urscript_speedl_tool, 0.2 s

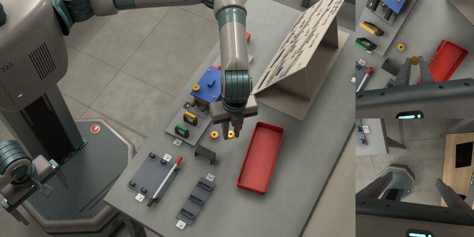R -419 1174 456, 0 100 0, -69 0 -72, 128. L 97 1252 695, -1 100 0, 98 1 22, 23. Base. Camera 2198, -4 86 52, 100 5 0

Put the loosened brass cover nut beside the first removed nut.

speedl(in_tool([0.000, 0.000, 0.000, 0.00, 0.00, 0.00]), a=5) # right
rq_move(0) # right
speedl(in_tool([0.002, 0.001, 0.117, 0.00, 0.01, 1.93]), a=5) # left
rq_move(230) # left
set_base([0.000, 0.000, 0.00])
